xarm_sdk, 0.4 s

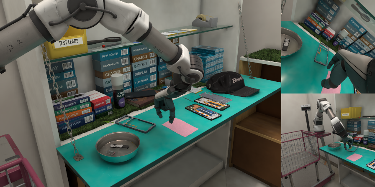R 149 -748 69, 0 -5 -100, 100 0 0, 25, tips 15 16 125, 15 70 125, 6 44 73, -10 40 66. Camera -432 -179 489, 73 -58 -37, -63 -77 -5
arm.set_servo_cartesian([148.9, -747.7, 69.5, 179.8, 2.9, 89.9])
arm.set_gripper_position(224)
arm.move_thumb(15.1, 16.4, 124.6)
arm.move_index(15.4, 70.0, 125.1)
arm.move_middle(6.4, 43.5, 73.3)
arm.move_ring(-10.1, 40.3, 65.5)

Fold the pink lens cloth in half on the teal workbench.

arm.set_servo_cartesian([143.0, -800.5, 68.0, 180.1, 3.6, 88.6])
arm.set_gripper_position(189)
arm.move_thumb(15.2, 21.5, 124.5)
arm.move_index(14.9, 71.4, 125.5)
arm.move_middle(6.3, 43.6, 73.9)
arm.move_ring(-10.1, 40.3, 66.0)
